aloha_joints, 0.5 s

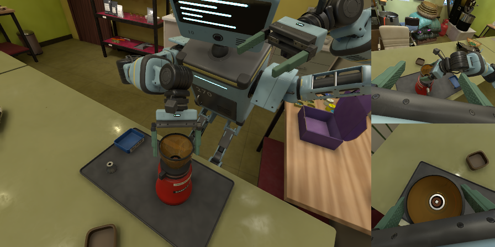R joints 126 3 -72 85 -109 81 37, 564 122 233, 42 39 -82, 68 -73 1, 110. L joints 39 118 49 124 -63 53 34, 403 218 489, 79 -45 -42, -49 -87 2, 110. Torso joints 338. Base. Camera 821 310 633, -62 -40 -67, -60 80 7
[0.674, 2.053, 0.851, 2.167, -1.105, 0.924, 0.595, 1.00, 2.202, 0.056, -1.255, 1.475, -1.903, 1.416, 0.653, 1.00, 0.338, 0.000, 0.000, 0.000]

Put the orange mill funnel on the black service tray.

[0.673, 2.053, 0.851, 2.167, -1.105, 0.923, 0.595, 1.00, 2.193, 0.050, -1.263, 1.464, -1.913, 1.404, 0.649, 0.87, 0.338, 0.000, 0.000, 0.000]
